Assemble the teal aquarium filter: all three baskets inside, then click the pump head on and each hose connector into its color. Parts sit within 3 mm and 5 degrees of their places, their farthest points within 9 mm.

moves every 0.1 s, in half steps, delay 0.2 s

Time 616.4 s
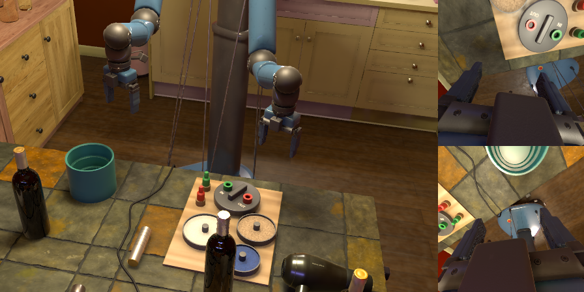C535 R436698580500600500418500557094e447659656 L557711547500600500418500557094e548677622

hold
B502501500
B506503500
B511506500
B517508500
B522511500
B526513500
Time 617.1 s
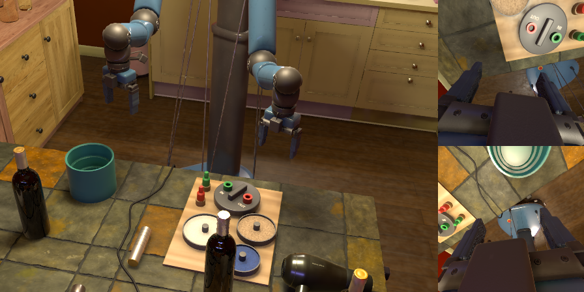C535 R436698574500600500418500557094e446659652 L556710541500600500418500557094e547677618

B529515500
B530515500
B531516500
B532516500
B531515500
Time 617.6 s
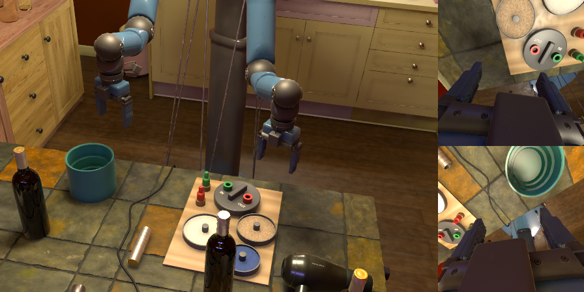C535 R433699555500600500418500557094e444659634 L553711522500600500418500557094e545677600

B529514500
B526513500
R500498503 L500498503 B523511500
B518509500
B513507500
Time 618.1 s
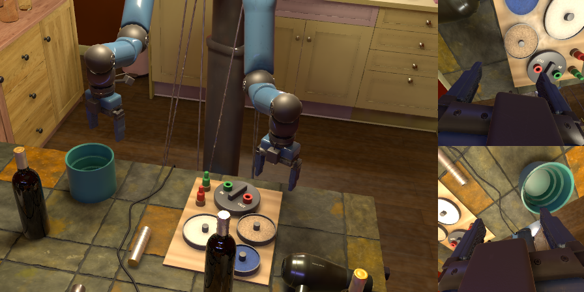C535 R430699538500600500418500557094e441659617 L551711506500600500418500557094e542677583

B507504500
hold
hold
hold
hold
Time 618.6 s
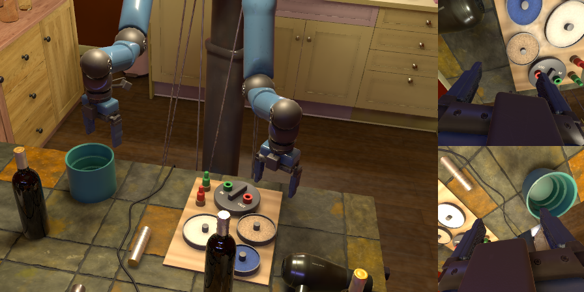C535 R430698536500600500418500557094e440659612 L551711503500600500418500557094e542677579

hold
hold
R490504513 L495514491499494501460
R477508531 L486528486497488500460
R462514550 L475546477494482500460
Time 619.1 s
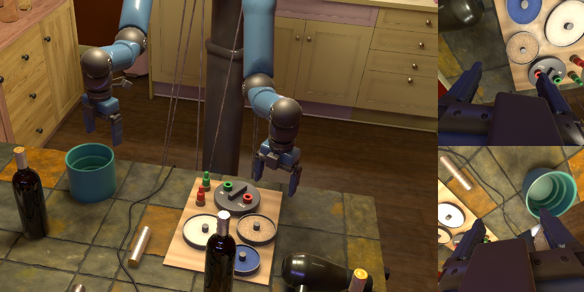C535 R429699537500600500418500557094e440660613 L550713502499600500416500554093e541677579

R449520565 L468562467490474501460
R442526575 L463572461489470503470
R439526578 L463578458489468503500
R437526579 L461580457489468503500
R439526578 L461580454489468503500
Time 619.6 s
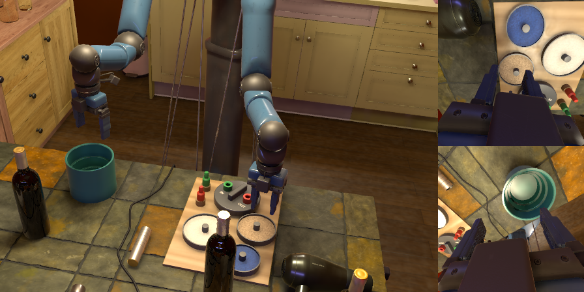C535 R414705557500600500418500557094e436670628 L540732492500600492405502531042e539676577

R440526579 L463574455489470505500
R437526579 L465566461489472505500
R437526579 L474552473493478504500
R437526579 L485536484494486503500
R437526579 L494518494
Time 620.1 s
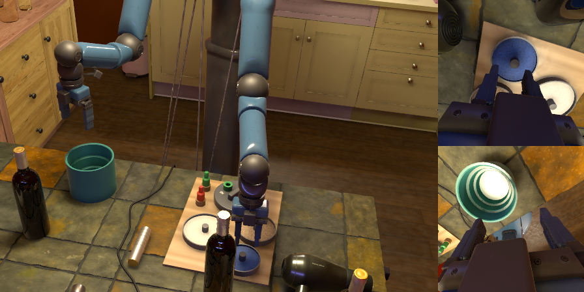C535 R397713578500600500418500557094e433677644 L532750482499599484400500506042e536673570

R440526579
R440526579
R439526578 L500500500500498500500
R442524575 L500500500
R446522568
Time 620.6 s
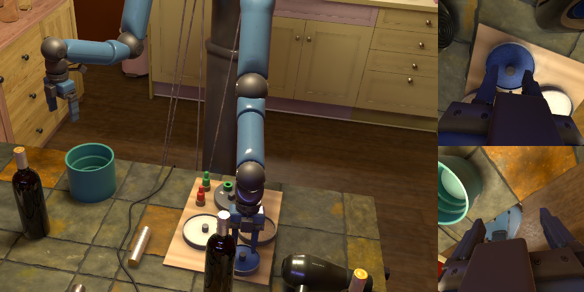C535 R381719598500600500418501557094e433680656 L531751482499598483400500504042e535672569

R458518554
R472512538
R487504518
hold
hold
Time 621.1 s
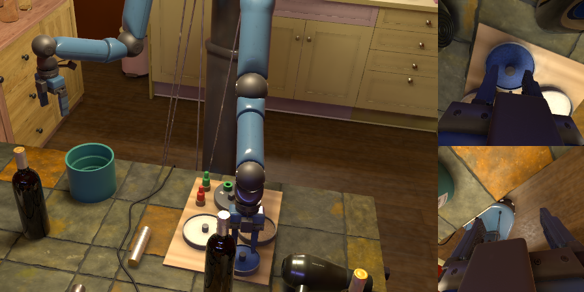C535 R371724611500600500418500557094e432681661 L531751482499598483400500504042e535672569

hold
L501516501
L501532504
L500536503
L500532500
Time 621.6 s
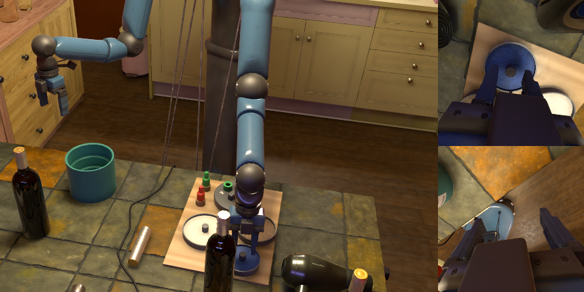C535 R372723611500600500418500557094e432681660 L532755482499598483400500504042e535672568

L500518500
hold
hold
L501498501500500500460
L500498500500500500460
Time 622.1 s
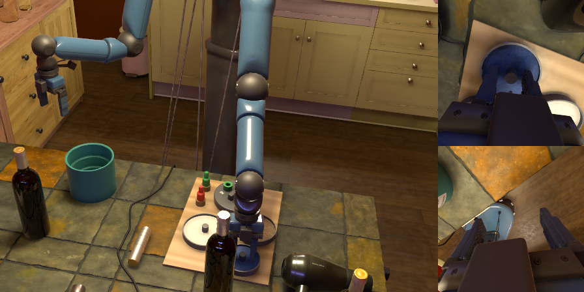C535 R372723611500600500418500557094e432681660 L532759482499598483400500504042e535671566

R500500500 L500500500500500500460
L500500500500500500467
hold
hold
hold
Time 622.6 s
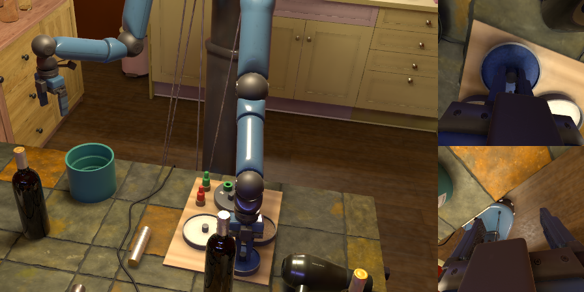C535 R371724611500600500418500557094e432681660 L532759482499598483400500504019e535671566

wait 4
L499482499500504500500
L493464498500506500500
L479450504500510500500
L460444513503514500500
L440448533503518500500
L427456551501522499500
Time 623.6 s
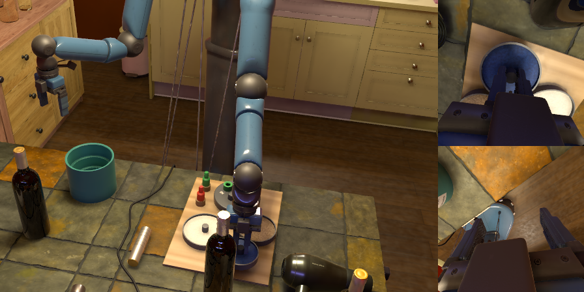C535 R372723611500600500418500557094e432681660 L525748484498599484401500514019e534673571

L424466562500522500500
L424472568501522501500
L425478569503522500500
L425480569503522500500
L422482569501524501500
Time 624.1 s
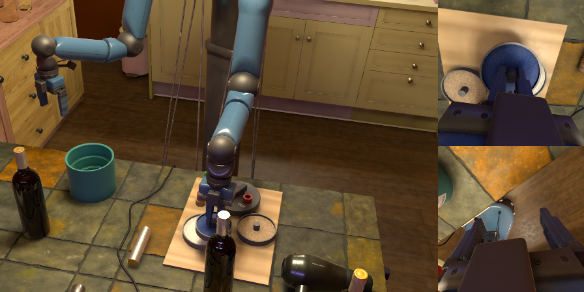C535 R371724611500600500418500557094e432681660 L506740500496599485405501532019e530679586

L422482569501524501500
L421482568501522501500
L421482568501522501500
L419482566500522500500
L418480562500522500500
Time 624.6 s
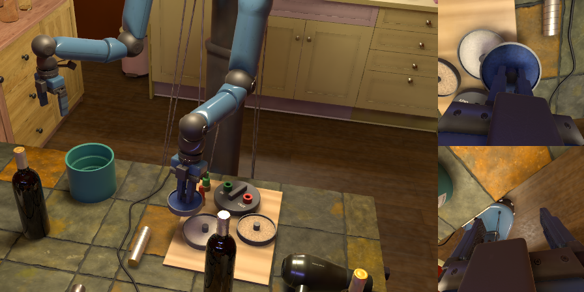C535 R371724611500600500418500557094e432681660 L485735519492599487414500552019e528681596

L417480558501522501500
L414480555501522501500
L408478549501522501500
L407478545501522501500
L406478540501522501500
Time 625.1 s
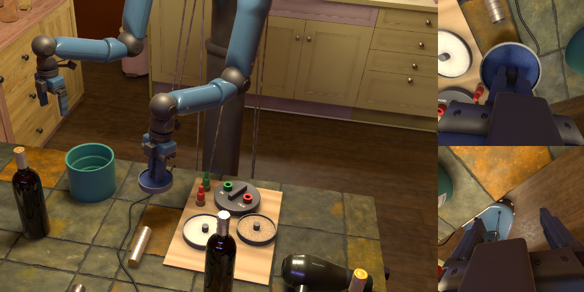C535 R372724611500600500418500557094e432681660 L459729536489599489429500570019e523681598

L404478539499522501500
L406482540499522501500
L407486542500522503500
L407490545500522503500
L408494546500522503500
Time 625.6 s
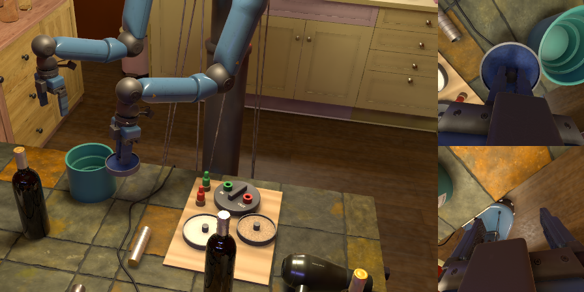C535 R371724611500600500418500557094e432681660 L433724547486599491445500584019e509677595

L414496549499522501500
L423500546499520501500
L443502536500514503500
L463504525500510503500
L483502514
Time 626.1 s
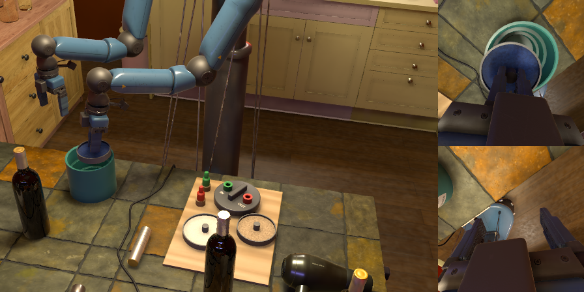C535 R371724611500600500418500557094e432681660 L412725559484598493460500592019e496671595

hold
hold
L501500499
L501502499
L501516499
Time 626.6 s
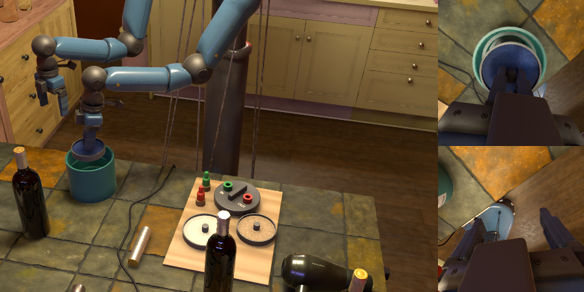C535 R372724611500600500418500557094e432681660 L411725560483598493462500592019e494671595

L503536500
L503560500
L500576500499500501500
L500578500
L500572500
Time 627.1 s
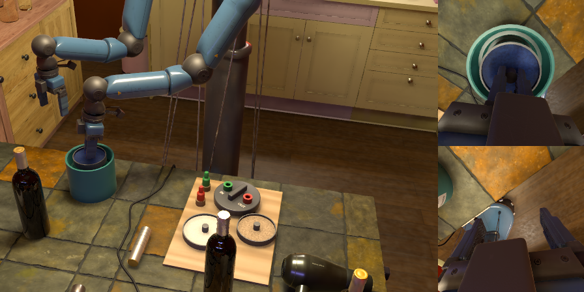C535 R371724611500600500418500557094e432681660 L411738560484598493462500592019e494670595

L500558500
L500542500
L501540501
L501544501
L500536500
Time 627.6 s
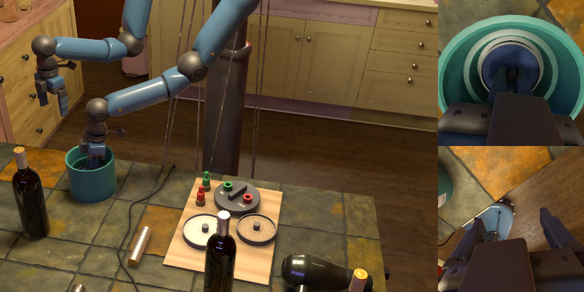C535 R371724611500600500418500557094e432681660 L411755560483598493462500592019e490668593

L500526500
L500512500
hold
hold
L500502500500500500523
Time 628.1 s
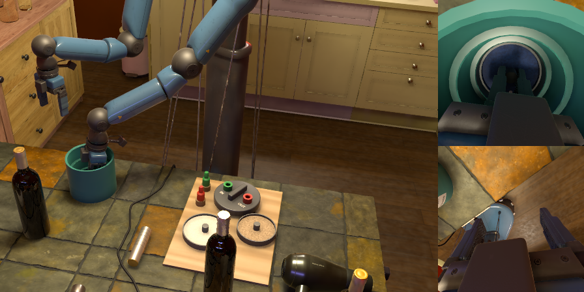C535 R371724611500600500418500557094e432681660 L411760560483598493462500592019e486665592

hold
hold
hold
hold
L500498500
hold
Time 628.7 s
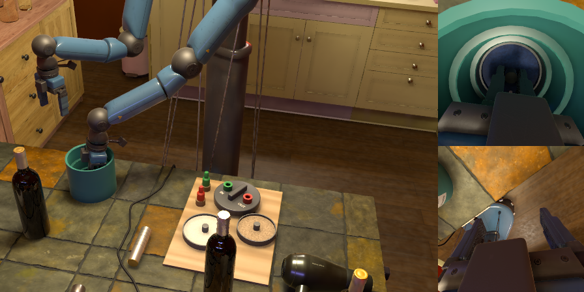C535 R371724611500600500418500557094e432681660 L411760560483598493462500592042e486664591

hold
L500490500
L500474500
L500450500
L501426501
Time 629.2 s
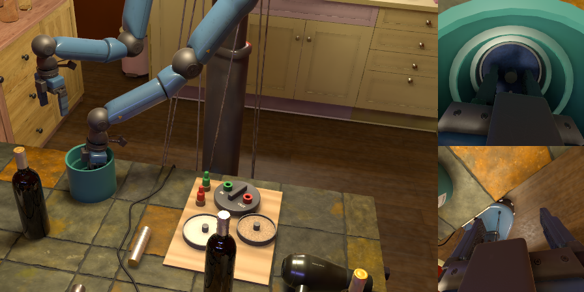C535 R371724611500600500418500557094e432681660 L411758560483598493462500592042e488666592

L501412501
L501412501
L506424497501498499500
L516444493501494499500
L536462485501488499500
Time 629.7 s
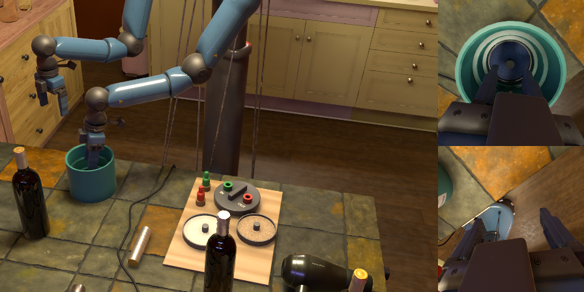C535 R372723611500600500418500557094e432681660 L412736560483598493461500592042e495671595

L563476476501482499500
L584488469501478499500
L595496467501476499500
L598502464503474497500
L598506464502474496500
